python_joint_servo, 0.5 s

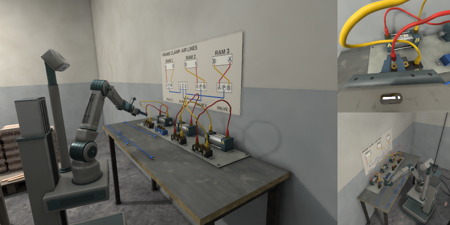R joints -51 25 14 98 -86 52 112, 497 470 109, 88 11 -46, 11 -99 -1, 14. Torso joints 288. Base. Camera 227 -1091 429, 29 94 -20, 95 -30 -4
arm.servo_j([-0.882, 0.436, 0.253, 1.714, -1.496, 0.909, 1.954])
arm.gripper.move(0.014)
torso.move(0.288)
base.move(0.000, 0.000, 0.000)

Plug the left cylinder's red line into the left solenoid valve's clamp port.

arm.servo_j([-0.901, 0.460, 0.247, 1.744, -1.535, 0.918, 2.025])
arm.gripper.move(0.000)
